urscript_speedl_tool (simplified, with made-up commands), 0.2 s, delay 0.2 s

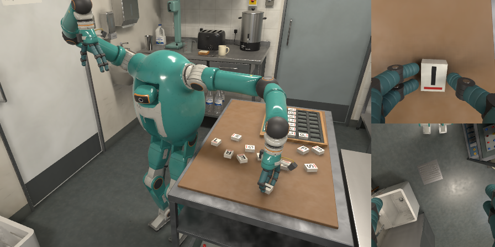R -393 292 1091, 0 100 0, 78 0 -62, 126, tips 0 -75 146, 12 74 147, -12 74 147. L 275 643 730, -2 100 0, -66 -1 -75, 35, tips 0 26 145, 12 -26 147, -12 -26 146. Base. Camera 679, -1 47 88, 100 2 0

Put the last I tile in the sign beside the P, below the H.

right: speedl(in_tool([0.000, 0.000, 0.000, 0.00, 0.00, 0.00]), a=5)
right: rq_move(0)
right: set_thumb([0.000, 0.000, 0.000])
right: set_index([0.000, 0.000, 0.000])
right: set_middle([0.000, 0.000, 0.000])
left: speedl(in_tool([0.000, 0.000, 0.000, 0.00, 0.00, 0.00]), a=5)
left: rq_move(228)
left: set_thumb([0.000, -0.045, -0.017])
left: set_index([0.000, 0.031, -0.014])
left: set_middle([0.000, 0.029, -0.010])
set_base([0.000, 0.000, 0.00])
